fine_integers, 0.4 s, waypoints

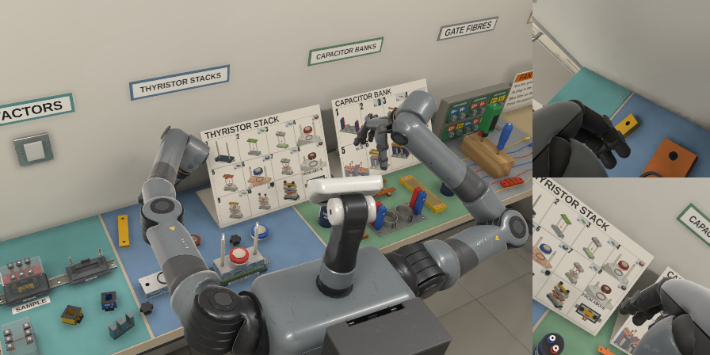R 460 -352 320, 0 0 -100, 100 0 0, 96, tips 17 -13 122, 29 106 124, 6 107 125, -18 107 121. L 715 177 71, 0 -1 -100, -19 -98 1, 44, tips 17 -17 124, 26 -77 125, 6 -77 125, -13 -40 67. Base. Camera -465 414 1126, 70 -35 -62, -39 -92 7
46021,-35238,32011,-22211,-22217,3,9600,1684,-1268,12194,2905,10595,12350,560,10698,12462,-1797,10677,12109,71492,17734,7103,31195,-3030,-9,4363,1690,-1693,12365,2629,-7705,12455,560,-7707,12465,-1312,-4041,6650,0,0,0

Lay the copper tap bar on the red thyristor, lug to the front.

46005,-35237,32015,-22210,-22216,-2,9600,1682,-1267,12195,2905,10593,12351,560,10697,12462,-1797,10676,12109,71596,17769,4813,31188,-3072,52,4422,1696,-1668,12366,2624,-7753,12462,560,-7750,12466,-1317,-4042,6633,0,0,4
